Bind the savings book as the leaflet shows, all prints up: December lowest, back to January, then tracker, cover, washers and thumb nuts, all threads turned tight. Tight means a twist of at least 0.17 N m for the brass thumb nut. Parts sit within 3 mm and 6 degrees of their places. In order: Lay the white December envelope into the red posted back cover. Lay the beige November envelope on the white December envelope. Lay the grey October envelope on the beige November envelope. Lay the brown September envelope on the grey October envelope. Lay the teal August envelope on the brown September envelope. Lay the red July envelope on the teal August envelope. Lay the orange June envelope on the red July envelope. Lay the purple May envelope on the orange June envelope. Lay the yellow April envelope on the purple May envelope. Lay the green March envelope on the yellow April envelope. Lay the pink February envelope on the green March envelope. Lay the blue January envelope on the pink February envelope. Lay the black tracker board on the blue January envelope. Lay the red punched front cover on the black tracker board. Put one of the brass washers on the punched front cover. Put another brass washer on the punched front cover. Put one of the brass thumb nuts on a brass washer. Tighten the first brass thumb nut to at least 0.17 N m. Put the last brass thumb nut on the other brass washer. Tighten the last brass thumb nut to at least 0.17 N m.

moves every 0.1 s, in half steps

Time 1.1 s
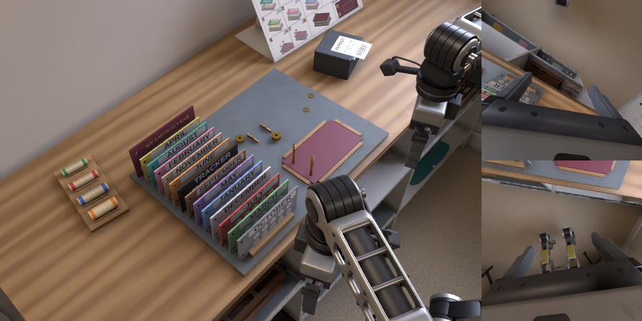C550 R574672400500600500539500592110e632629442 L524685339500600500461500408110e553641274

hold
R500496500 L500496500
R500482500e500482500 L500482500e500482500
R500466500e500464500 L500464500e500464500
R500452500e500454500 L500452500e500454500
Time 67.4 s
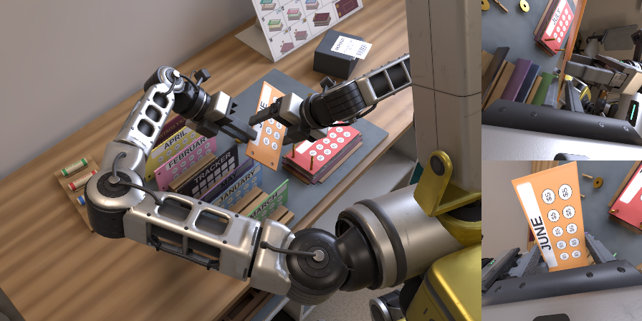C550 R505693429437570533574567498085e606646439 L496687421573568497563430466015e447644351

R514506508495506493500 L449488479507514525500
R528512517487514486500 L443504468510520541500
R546522526478524478500 L448522461511524549500e498474476
R559528532471532473500 L453532458512526553500e496478470
R565530535468534469500 L454532460512526555500e496484466
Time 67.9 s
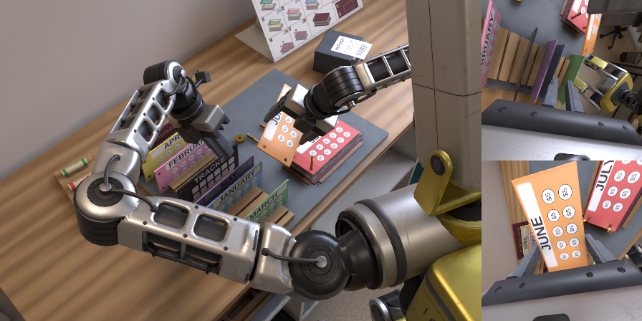C550 R515697435455584530581553475085e608645439 L483690412544589494575459449015e446638345

R568530536467534465500 L454530462512526555500e496490468
R568528536467534465500 L454528462512526553500e496492466
R565528533467536467500 L462536469510522543500
R565526531467534467500 L474554478507514529500
R553530525472528473500 L484568489503508518500
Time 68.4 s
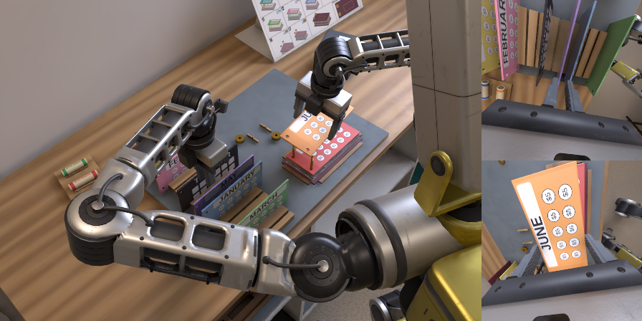C550 R534705444493599507576510436085e610647440 L472702403501600500572499430015e444638337

R538536517482520481500 L493570495
R522538510490512488500 L500562498
R509536506 L502550500
R503526504 L500534500
R500512500 L500514500
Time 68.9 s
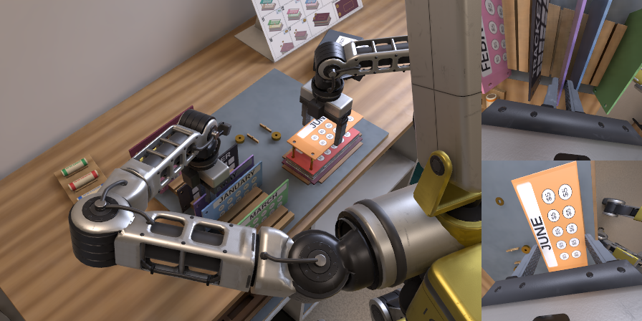C550 R539714446501600500571500430085e610651440 L471715403500600500571500430015e444643339

hold
R500500500
hold
L500500500500500500485
hold
hold
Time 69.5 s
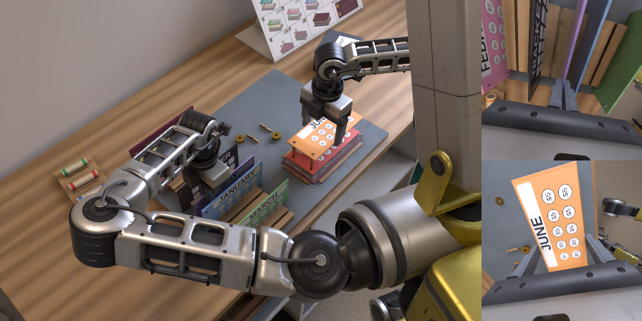C550 R539714446501600501571500430085e610652440 L472716403500600500571500430003e444643339

hold
L500488500
R498502500 L500468500e500484492
R498506500 L500438502e502476489
R500510500 L500406500e504472487
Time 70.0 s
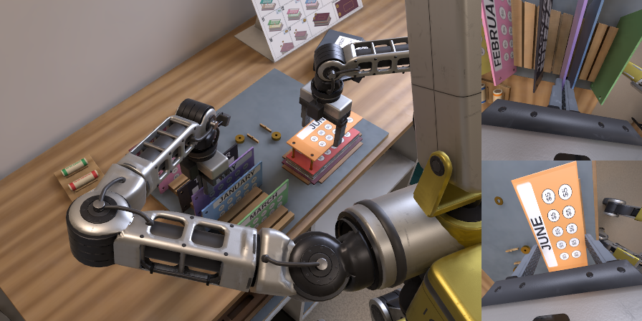C550 R538715446501600501571500430085e610652440 L472706403500600500571500430003e444640338

R500518500498500500500 L500402500e504472489
R500530498 L500424500e503480493
R500538498 L500456500e504484499
R500540500 Le502492498
R502536500 L500498500
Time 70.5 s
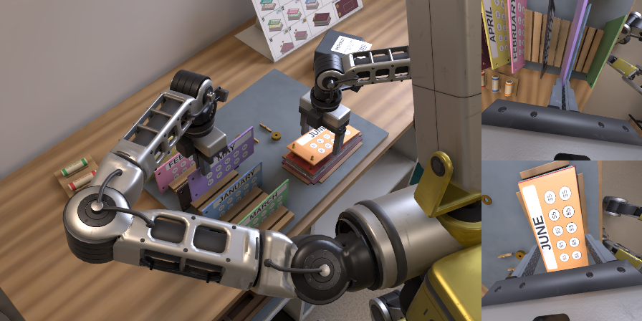C550 R538723446500600499571500430086e609656440 L472692403500600500571500430003e445635336

R502530500502500500500
R500518498
hold
hold
hold
R500502500498500502518
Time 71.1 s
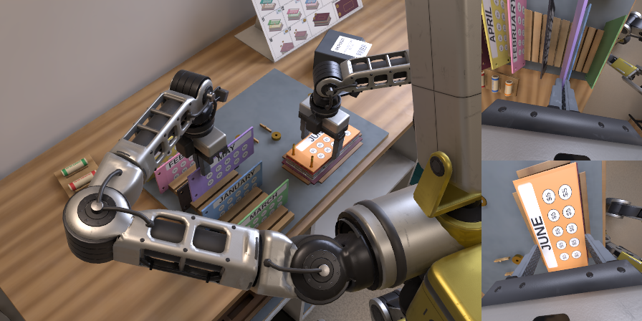C550 R538726446501600500571500430085e609658440 L472692403500600500571500430003e445635336

hold
hold
hold
R500490498
R502472498500498502500
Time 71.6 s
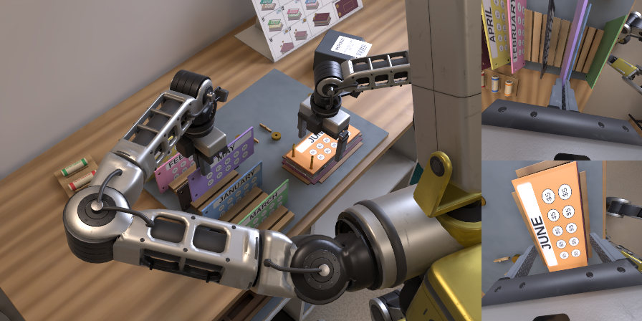C550 R538725446500600500571500430103e609658440 L472692403500600500571500430003e445635336

R502448487507492507500 L500490500
R504424469517482517500 L500476500
R505408450525474526500e558442503 L514470508498494488500
R507404442530468529500 L534476520494486471500
R505406438532466531500 L551488531490480457500
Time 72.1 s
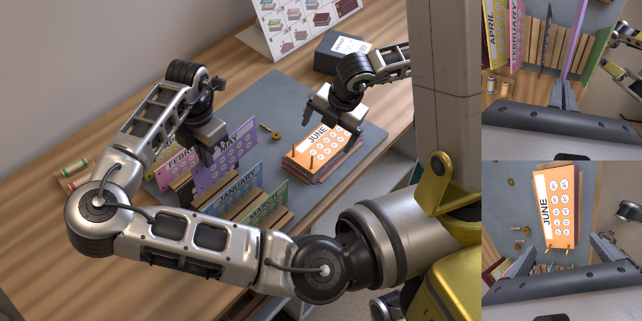C550 R540705436481597516581525447103e621646440 L475687405510600498574491433003e446634338

R502406436533466533500 L560504536486476450500
R478418447533468533500 L564510539488474447500
R435440465532468531500 L563512541488472445500
R399466484527470525500 L559510542488472445500
R382488500522476522500 L554510541488474449500
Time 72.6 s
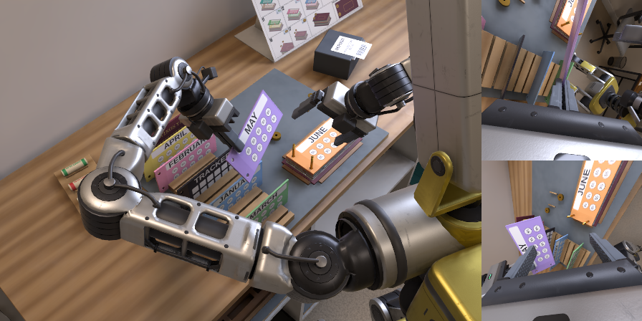C550 R528686425448579532579559484103e621639440 L492688415556582494572447456003e446640348

R390506508517482517500 L547506532490480459500
R413520514510488512500 L530504521495486472500
R440528517505494507500 L516502511497492484500e501506506
R460532516503498504500
R478526512
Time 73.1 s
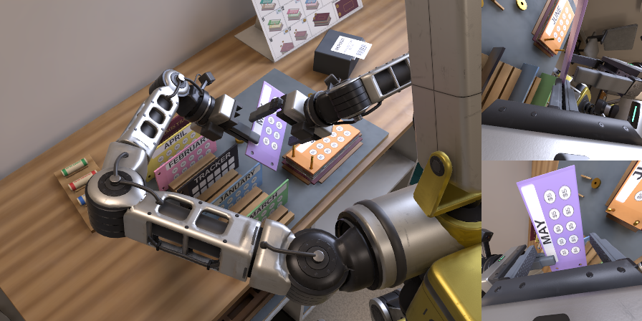C550 R506691428437570533574567498103e607646439 L499689420574567497562429467003e447644351

R491512506
L500500500
hold
hold
R500500502500500500460
R500500500500500500460
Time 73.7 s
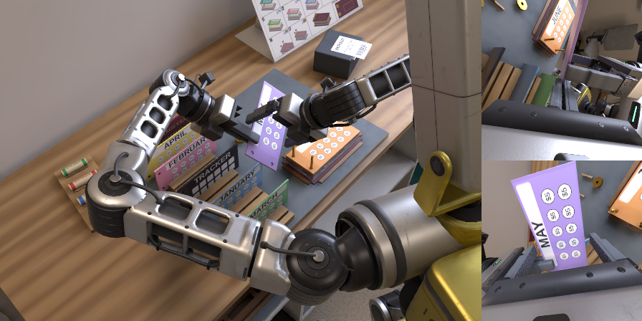C550 R505692429437570533574567498103e606647439 L499689420574567497563429467003e447644351

R500498500500500500460
R500500500500500500490
R500500500500500500490
R500500500500500500490
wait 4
L500500500500500500512
hold
hold
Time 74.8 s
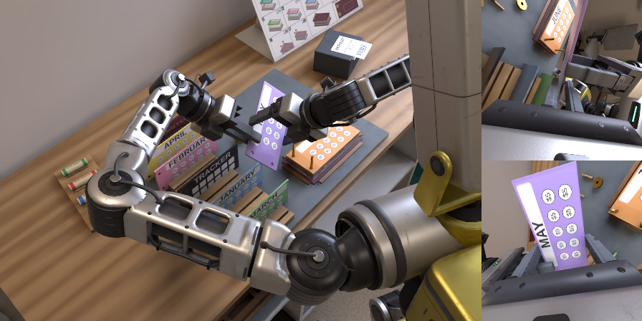C550 R505692429437570534574567498085e606647439 L499689420574567497563429467015e447644351

hold
L492492500
L478480500
R505502503497502496500e502490500 L448478506504504509500
R514506508493506493500 L414488516507512525500
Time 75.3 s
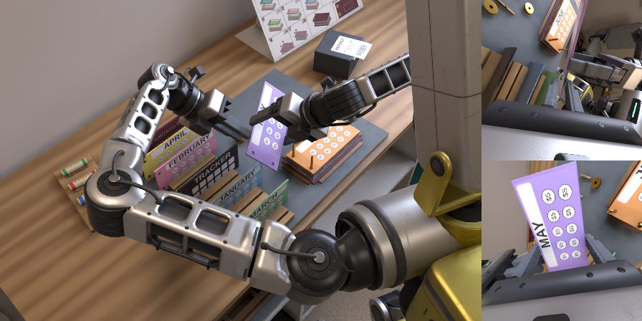C550 R506693430439572533575566496085e606646439 L491686421571571497565433464015e447643351

R528514517487514486500 L390504523509520539500
R546522528478524478500 L381522528511524549500
R557526532470530471500 L378532531512526553500e522478541
R565530535468534469500 L376532533512526555500
R568530536467534467500 L376530533513526557500
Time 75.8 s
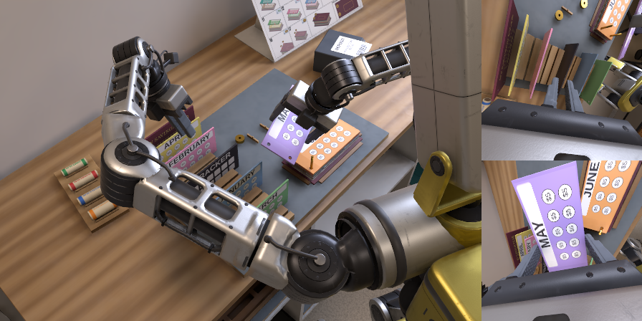C550 R520699437465590525582542463085e609645439 L458692430531595495577471443015e452638360

R568530536467534465500 L378530533513526557500
R565528533467534465500 L396538530511524547500
R565528531467534467500 L429556521508516533500
R554530527472528473500 L460570514506508519500
R538534517482520481500 L483574505
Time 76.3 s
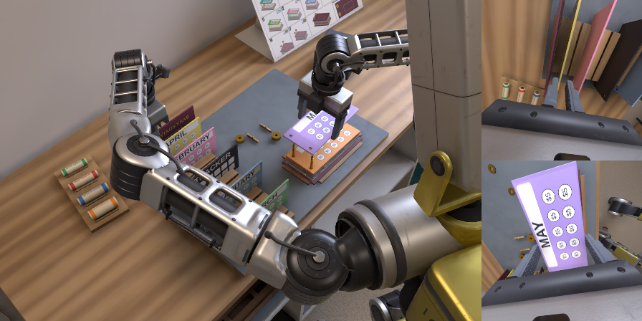C550 R536706445495600505575507434085e610648440 L439704435501600499572499431015e454641366

R520538510490512490500 L496564501
R509536504 L500552500
R504528501500500498500 L500534502
L500514500
R500502500500500500500
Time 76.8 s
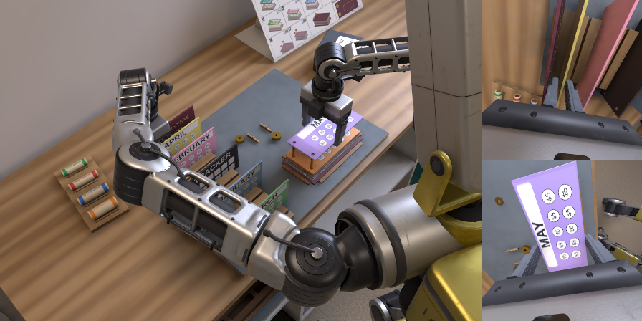C550 R539714446500600500571500430085e610652440 L438715435500600500572500430015e454646367

L500500500
hold
L502500500500502500500
hold
hold
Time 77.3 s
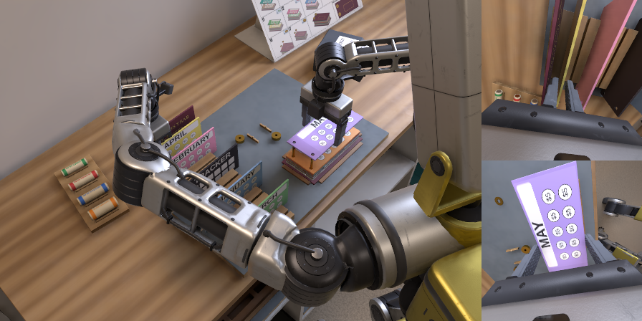C550 R539714446500600500571500430085e610652440 L439715435500600500571500430015e454646366

L498500500500500500485
hold
hold
hold
R500502500 L502490500
R500508500 L502470500
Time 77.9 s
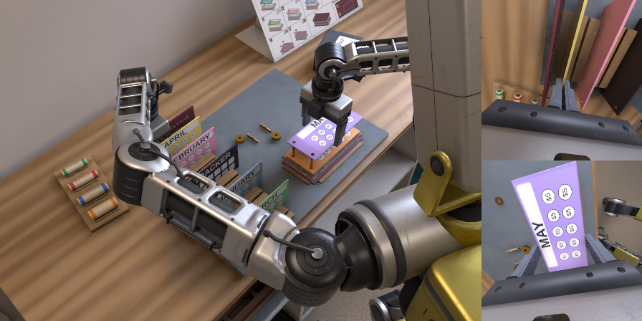C550 R539714446500600500571500430085e610652440 L438714435500600500571500430003e454646366

R500518500 L500438500500500502500e501468496
R500530500 L500404500e505452495
R500536500 L502400500
R500538500498500502500 L502424500
R500532500 L500458500
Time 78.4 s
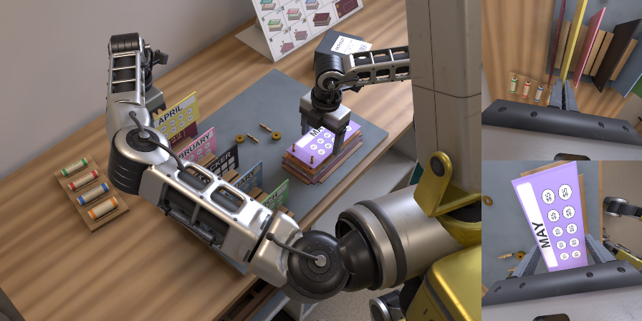C550 R538722446500600500571500430085e610656440 L439694435499600500571501430003e455636365

R500522500 L498484500
R500512498
hold
R500500500
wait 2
R500500500500500500518
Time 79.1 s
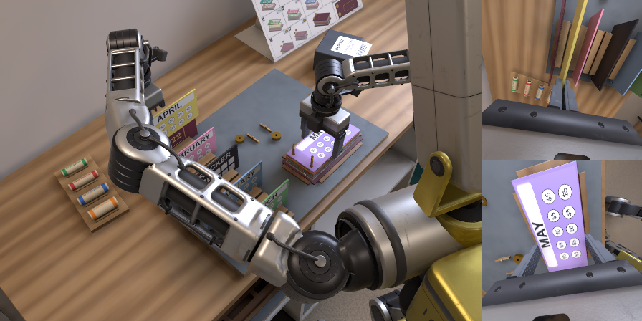C550 R539725446499600499571500430085e610658440 L439692435499600500571501430003e455635365

hold
hold
hold
R500490500500498500500
R500472498
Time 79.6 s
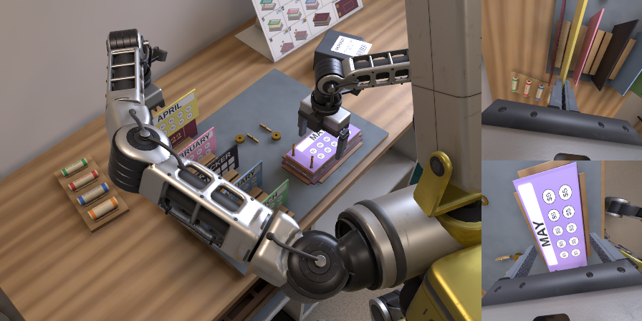C550 R539724446499600499572500430103e610657440 L438692435499600500571501430003e455635365

R501448486507492507500 L502490500
R504426467517482517500 L504472499500500498500
R507412452527474525500 L531466492498494488500
R507408442530470531500 L576476480493486471500
R506408436533466533500 L611490471488480457500
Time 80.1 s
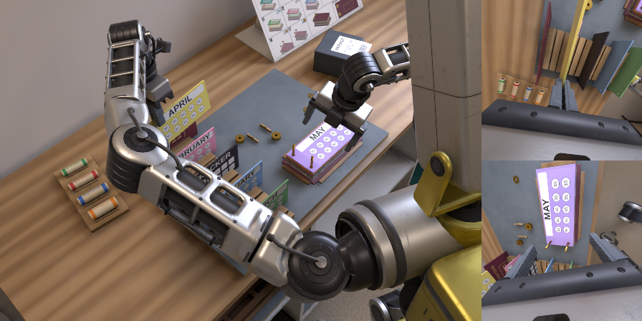C550 R540702435477596518581529450103e621647441 L449686433514599497575488435003e455634364

R502408435533466533500e545452492 L628504468486476450500
R476420446532466531500 L634510467488474447500
R435442465532468529500 L634512467488474445500e478524468
R399468484527472525500 L633512469486474446500e480530467
R382486500522476522500 L629510472486476448500e482530469
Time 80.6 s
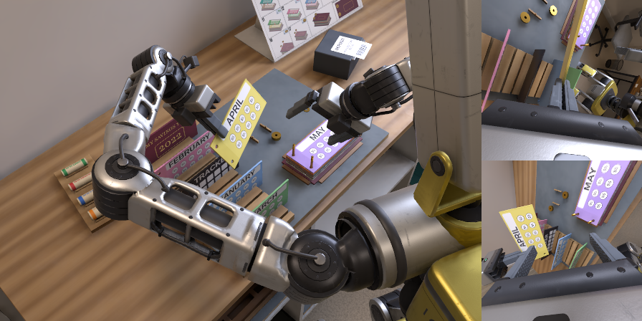C550 R524686425446578532579560487103e621639439 L485689424558581494572445457003e449639356

R392506508517482517500 L607506476490480455500
R415522514512488512500 L574504482492484469500
R440528517505494507500 L543502490496490480500
R461530518
R476524513 L504500499
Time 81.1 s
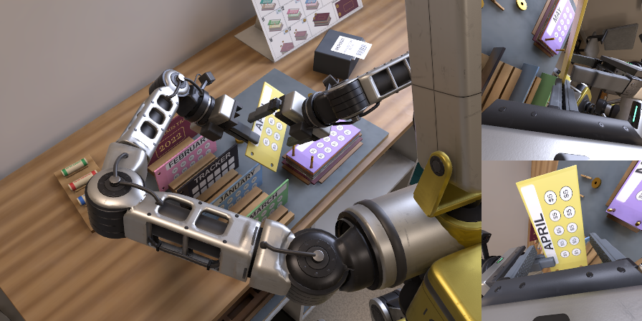C550 R506692429438571533574567497103e607645439 L499689420574567497562430466003e447644351

hold
R498504500
hold
hold
R502500500500500500460
R502500500500500500460
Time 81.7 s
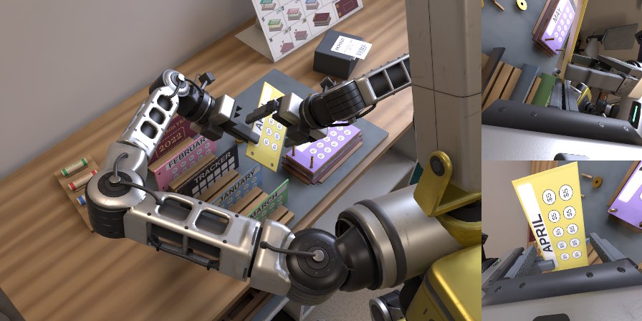C550 R505692429437571533574567498103e606646439 L499689420574567497562430466003e447644351

R502500502500500500460
hold
hold
R500502498500500500460
R500502498500500500490
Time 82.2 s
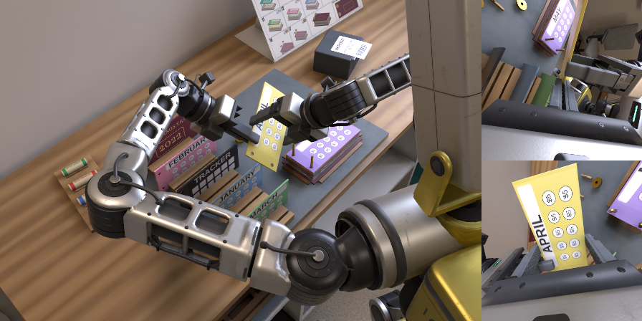C550 R506692429437570533574567497085e606646439 L499690420574567497563430466003e447644351

R500500500500498500490
R500500500500498500490
hold
hold
hold
L500500500500500500512
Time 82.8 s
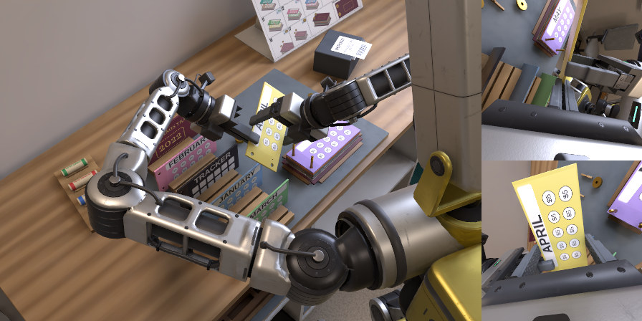C550 R506692429437570533574567498085e606646439 L499690420574567497563430467003e447644351

hold
L500500500
hold
L492494501
L478480500
R505502503498504498500 L469478485502504510500
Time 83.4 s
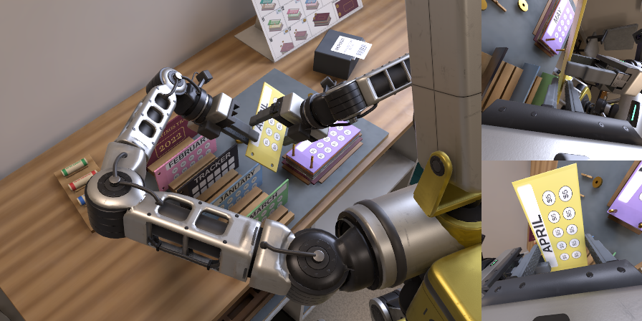C550 R506693429437570533574567498085e606646439 L497688421574567497563430467015e447644351

R514506508495508493500 L468488459507512525500
R528512517487514486500 L476504435510520541500
R544520526478522478500 L488522423511526549500
R557526534471530473500 L495532420512526553500
R566528537468534469500 L497532417512526555500
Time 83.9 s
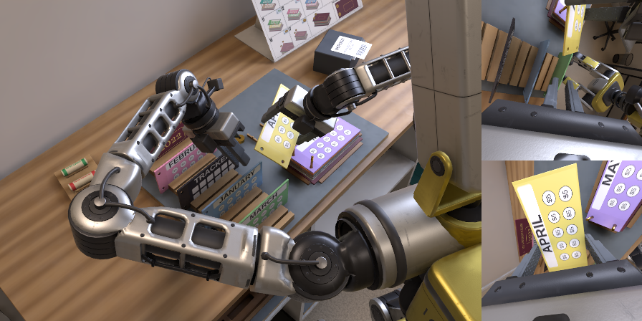C550 R515697435454584530581553475085e609646439 L492690404544590494576460449015e444640339

R568530536467534465500 L497528417512526555500e498488456
R568530536467534465500 L495528421512526553500e499490464
R567528532467534467500 L496536434510522543500
R565526531467534467500 L498554456506516529500
R554528527472528473500 L500568476503508516500
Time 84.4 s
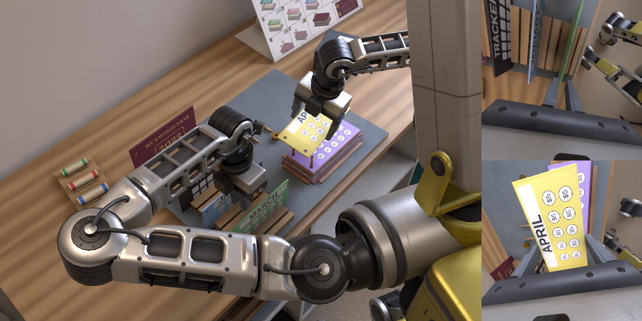C550 R531704443486598512579518441085e611647440 L490699386504600500573497432015e444640330

R536534520480520481500 L500570490
R521538512490510490500 L500562498
R509536504497504494500 L500550500
R502526502500502498500 L500534500
R500512500
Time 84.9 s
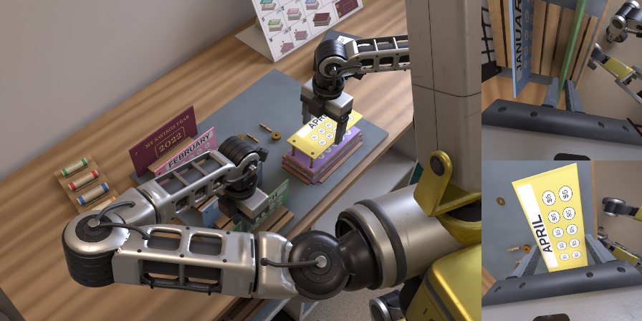C550 R539713447500600500571500430085e610652440 L490715384500600500571500430015e443644332

L500502500
R500500500
hold
L500500500500500500485
hold
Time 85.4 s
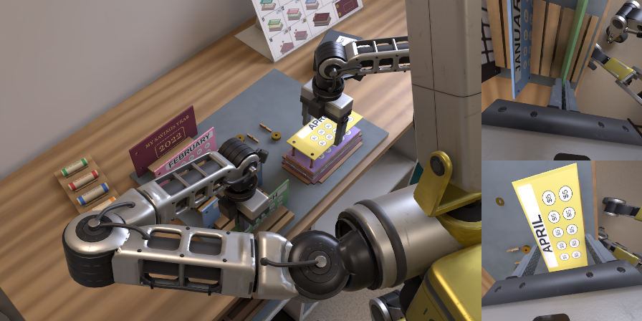C550 R539714447500600500571500430085e610652440 L490716384500600500571500430003e443645332

hold
hold
R500504500 L500488500
R500514500 L500468500498500500500e502482498
R500528500 L500436500
R500540500500498500500 L500404502
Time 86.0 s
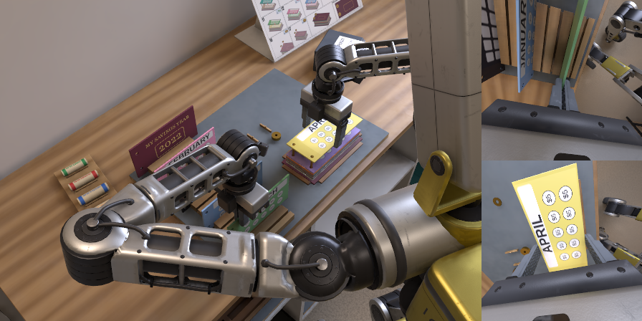C550 R539717447500600500571500430085e610653440 L490708384500600500571500430003e443642331

R500540500 L500402500
R502532500 L500426500
R500518500 L500456500
R500508500 L500482500
hold
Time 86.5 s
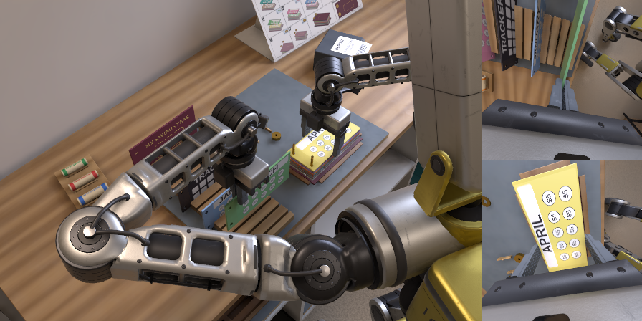C550 R539724447500600500572500430085e610657440 L490692384500600499571500430003e444637329

hold
hold
R500498500500500500518
hold
hold
hold
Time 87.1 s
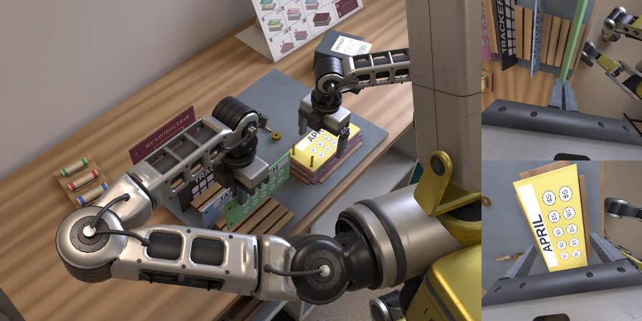C550 R539724447500600500572500430103e610657440 L490692384500600499571500430003e444637329

R500490500
R502474500500498502500
R502450487507492507500 L500492500
R504428467517482517500 L500476502
R505414448525474526500 L503470516498496490500
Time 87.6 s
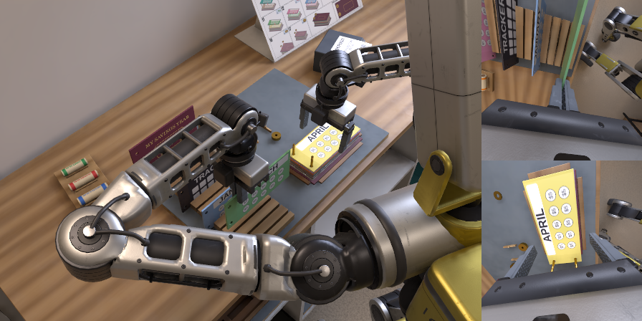C550 R539714443493600506576509436103e615651441 L490689384500600499571500430003e444637329

R507410440530470529500 L512476541493486473500e503488518
R504412436532466531500e554450494 L516490564490478457500e504494532
R500412435533466533500 L519502578488476449500
R476424446533466533500 L519510582488474445500
R434444463530468531500 L520512584488472445500
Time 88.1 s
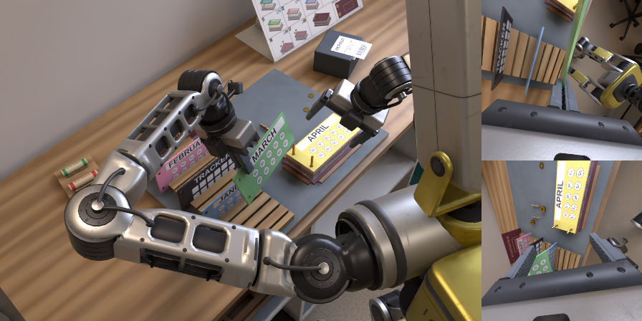C550 R538690427460587528582548469103e627640439 L495687401538592493576464446003e445637339

R399468482527472525500 L518512584490472447500
R382488498522476522500 L517510578490474449500
R392506508517480517500 L514508565492480459500
R415522514510488512500 L508504545495486472500
R440530515505494507500 L504502524497492484500
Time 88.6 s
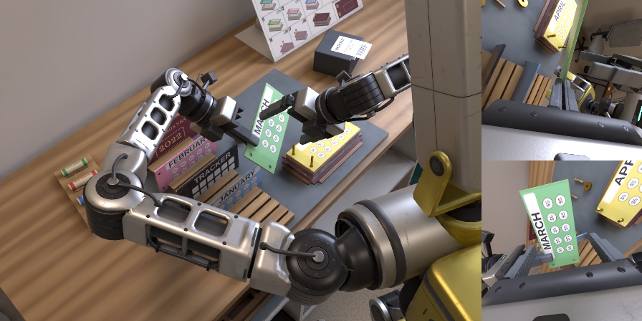C550 R511688427439572533575566496103e610643439 L499690419572569496564431465003e447644351

R460530516503498504500 L501500508
R476524513
hold
hold
hold
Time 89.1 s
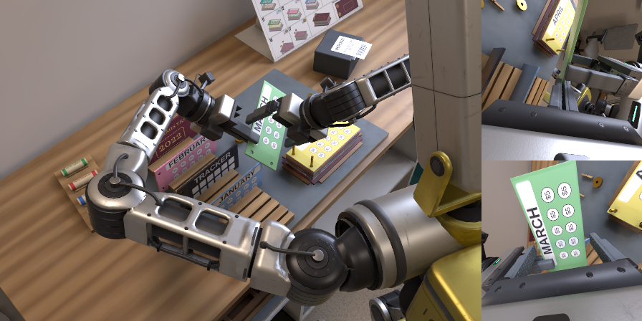C550 R505692429437570534574567498103e606647439 L499690421574567497562429466003e447645351

R498502502
R496504503
R496502503
hold
hold
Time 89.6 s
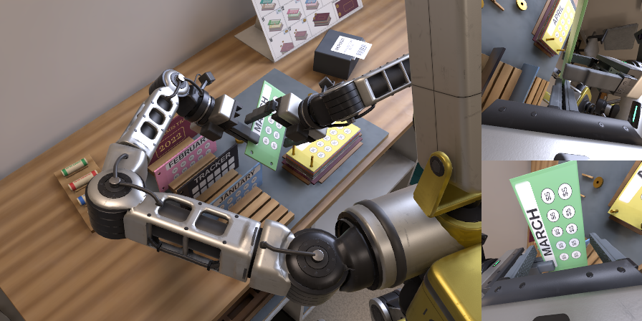C550 R505693430437570534574567498103e606647439 L499690420574567497562429466003e447645351

hold
R500500500498500500460
R500500500498500500460
R500500500500500500460
R500500500500500500490
R500500500500500500490
R500500500500500500490
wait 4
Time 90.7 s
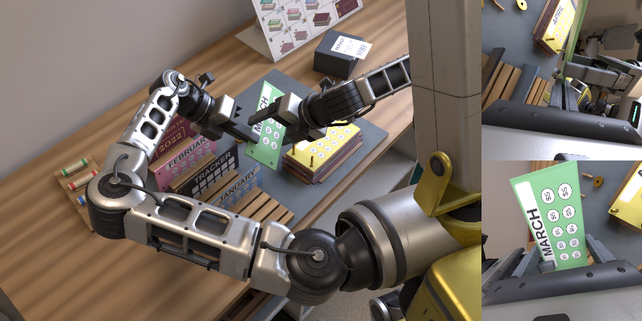C550 R505693430437570533574567497085e606647439 L499690420574567497562429466003e447645351

L500500500500500500512
hold
hold
hold
L492492500
L478480500
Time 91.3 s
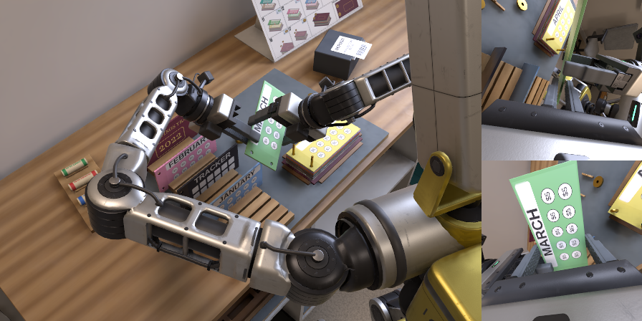C550 R505693430437570533574567497085e606647439 L498688420574567497562429466015e447645351

R505502503498502498500 L454478503502504510500e502482502
R514506508495508493500 L423488504505512526500e506476509
R530514517487514486500 L404504508509520539500e509476517
R545524524478522478500 L398522511511524549500e512476518
R559528532470530471500 L398530511512526555500e511478514
